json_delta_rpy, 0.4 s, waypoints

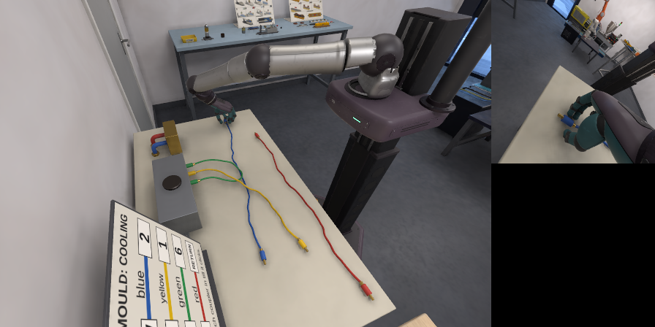R 446 -408 15, 0 1 -100, -99 12 0, 26, tips 15 26 124, 24 67 125, 7 67 125, -10 40 66, -22 40 59. Base. Camera 673 516 648, -24 -67 -70, -94 35 -1

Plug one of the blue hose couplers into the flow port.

{"arm": {"position": {"x": 0.2, "y": 0.1, "z": -2.1}, "rotation": {"roll": 0.0, "pitch": -0.1, "yaw": 0.0}, "grip": 0.07, "thumb": {"thumb_x": 1.5, "thumb_y": 15.3, "thumb_z": -3.5}, "index": {"index_x": -1.0, "index_y": -7.0, "index_z": -1.5}, "middle": {"middle_x": -1.0, "middle_y": -7.7, "middle_z": -2.0}, "ring": {"ring_x": 0.0, "ring_y": 0.0, "ring_z": -3.0}, "little": {"little_x": 1.0, "little_y": 0.0, "little_z": -2.0}}}
